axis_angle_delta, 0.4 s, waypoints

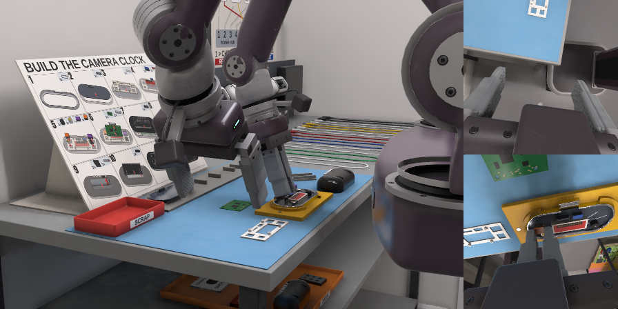R 340 -230 826, -34 4 -94, -11 -99 0, 11. L 336 77 900, -5 -50 -87, -99 11 -1, 94. Base. Camera 71 734 1089, 35 -92 -20, -93 -35 0

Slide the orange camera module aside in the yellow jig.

right position: 2.5 1.4 -0.6; rotation: -0.08 -0.99 -0.10 0.2; gripper: 0.8
left position: 0.0 0.0 0.0
base: 0.0 0.1 0.0
